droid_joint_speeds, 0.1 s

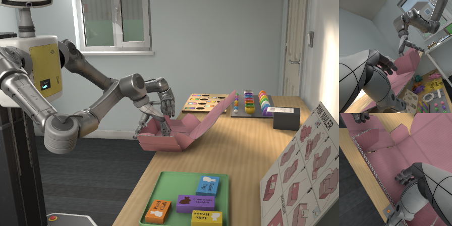R joints 48 35 -52 116 43 -92 49, 582 -69 870, -19 -10 -98, 89 41 -22, 104, tips 9 -12 133, 25 112 135, 6 110 134, -11 113 131. L joints 20 46 -16 97 123 -54 -71, 597 192 863, 20 -69 -69, -19 67 -72, 75, tips 11 -6 134, 24 -98 136, 6 -96 136, -11 -97 131. Torso joints 694. Base. Camera 924 -1342 1347, -19 94 -28, 98 19 -3

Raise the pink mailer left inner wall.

[0.00, 0.00, 0.00, 0.00, 0.00, 0.00, 0.00, 0.00, 0.000, 0.000, 0.000, 0.000, 0.000, 0.000, 0.000, 0.000, 0.000, 0.000, 0.000, 0.000, 0.14, 0.22, -0.04, 0.36, -0.01, 0.24, 0.42, 0.28, 0.000, 0.000, 0.000, 0.000, 0.000, 0.000, 0.000, 0.000, 0.000, 0.000, 0.000, 0.000, 0.001, 0.000, 0.000, 0.00]
